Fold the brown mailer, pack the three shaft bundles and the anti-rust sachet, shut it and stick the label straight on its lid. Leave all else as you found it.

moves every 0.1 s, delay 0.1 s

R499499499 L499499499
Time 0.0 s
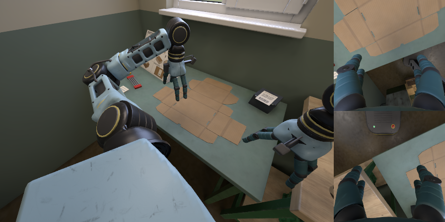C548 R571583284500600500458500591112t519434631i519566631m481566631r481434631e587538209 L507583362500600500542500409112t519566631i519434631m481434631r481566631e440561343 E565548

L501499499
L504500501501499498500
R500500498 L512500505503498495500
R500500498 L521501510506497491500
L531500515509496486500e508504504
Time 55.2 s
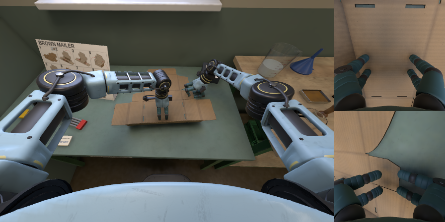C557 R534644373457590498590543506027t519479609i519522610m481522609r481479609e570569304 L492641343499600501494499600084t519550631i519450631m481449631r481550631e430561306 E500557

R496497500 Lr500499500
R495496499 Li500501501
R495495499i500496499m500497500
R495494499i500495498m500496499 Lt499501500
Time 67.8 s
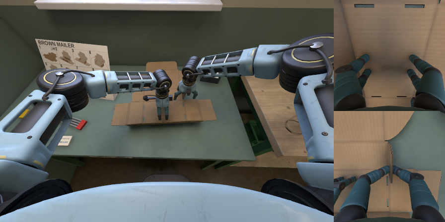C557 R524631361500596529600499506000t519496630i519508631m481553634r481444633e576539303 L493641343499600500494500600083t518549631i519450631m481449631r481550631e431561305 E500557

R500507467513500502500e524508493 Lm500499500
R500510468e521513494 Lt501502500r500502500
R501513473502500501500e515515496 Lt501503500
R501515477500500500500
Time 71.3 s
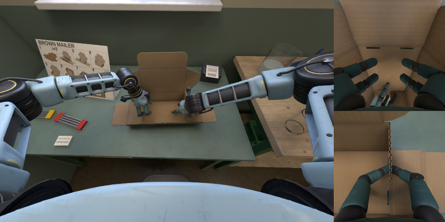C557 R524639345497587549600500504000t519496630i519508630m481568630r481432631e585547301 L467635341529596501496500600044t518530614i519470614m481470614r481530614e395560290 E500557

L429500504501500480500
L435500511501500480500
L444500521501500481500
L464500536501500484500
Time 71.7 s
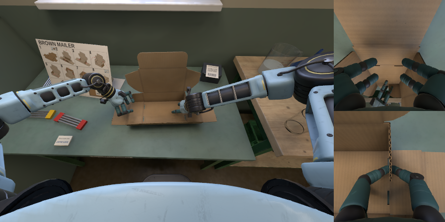C557 R524639345497587548600501504000t519496630i519508630m481569630r481433632e586547301 L445634344550586502496500600044t518530614i519470614m481470614r481530614e385563278 E500557

L485501545501500488500
L511500538
L530500522e521504522
L533501498e505498506
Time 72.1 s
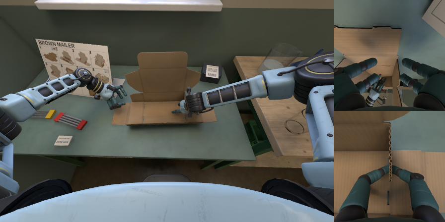C557 R524639345497588548600501504000t519496630i519508630m481569630r481433632e586547301 L441634356561579502496500600044t519530614i519470614m481470614r481530614e392567285 E500557

L527501480
L517504468500499502500
L514506463500500503500
L520507463501500506500
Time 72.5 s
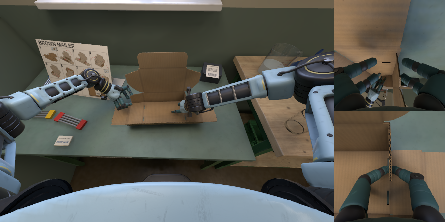C557 R524639345497588548600501504000t519496630i519508630m481569630r481433632e585547301 L449635350560580503496500600044t519530614i519470614m481470614r481530614e388565281 E500557

L528507465502500509500
L537504474505500513500
L542500484509500516500
L544497497512499518500
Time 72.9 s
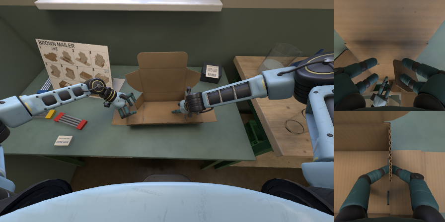C557 R524639345497588548600501504000t519496630i519508630m481569630r481433632e585547301 L459637340549587507495494600044t519530614i519470614m481470614r481530614e387563281 E500557

L542496507514498519500
L538496519514497519500
L532496525513497518500
L522497521509497514500
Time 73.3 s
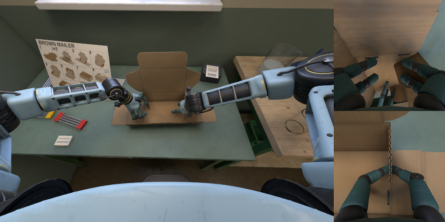C557 R524639345497588548600501504000t519496630i519508630m481569630r481433632e585547301 L470637343532593520496481598044t519530614i519470614m481470614r481530614e395560291 E500557

L512498513
hold
hold
hold
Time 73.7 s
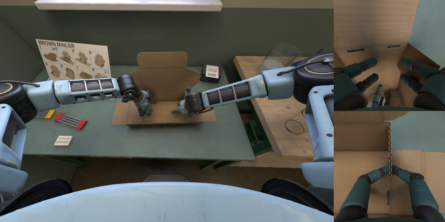C557 R524639345497587548600501504000t519496630i519508630m481569630r481432632e585547301 L474636347523594526496474597044t519530614i519470614m481470614r481530614e400560294 E500557

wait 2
L500501501
Lr500501500
L500501501
hold
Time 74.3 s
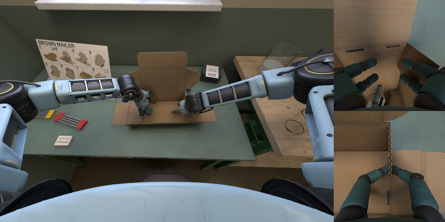C557 R524639345497587548600501504000t519496630i519508630m481569630r481432632e585547301 L473636347523594526496474596044t519530614i519470614m481470614r481530614e400560294 E500557

hold
L496482495495500501500t500504503i500496502m500497502r500505503e496487499
L491464487490501502500t500505504i500496503r500506504
L484456475487501502500t500503502m500497502r500506504
L479462464487501502500
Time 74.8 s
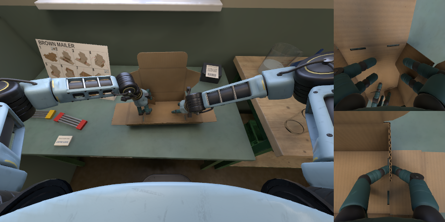C557 R524639345497588548600501504000t519496630i519508630m481569630r481432632e585547301 L472630345522595521496479598051t518534617i519467616m481468616r481534617e397555293 E500557

L474474455488501501500
L470485449489500501500r500499499
L468492446490500501500r500498499
L468495445491500501500
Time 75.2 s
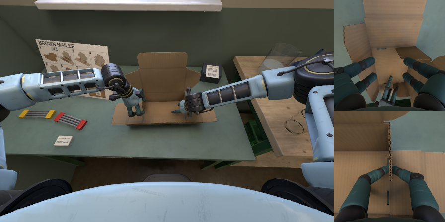C557 R524639345497587548600501504000t519496630i519508630m481569630r481432632e585547301 L463622331521597510497491600052t519534617i519466617m481466617r481536618e387552284 E500557

L469497444491501500500r500499499
L471500442491501500500r500499499
L474502441490501500500
L477506443491500500500
